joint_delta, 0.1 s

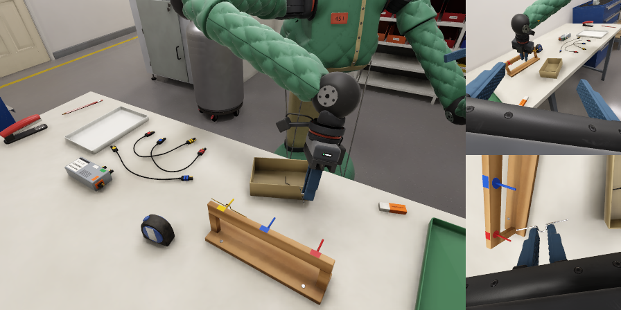R joints 108 45 -119 88 -99 71 -34, 936 -384 124, 29 -23 -93, -93 17 -33, 14. L joints 39 20 -13 117 90 -74 131, 725 51 311, 16 -97 -16, -91 -8 -40, 110. Torso joints 585. Camera 1352 -559 577, -78 3 -62, 8 100 -5

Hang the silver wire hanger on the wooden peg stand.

R490486507486459493670495
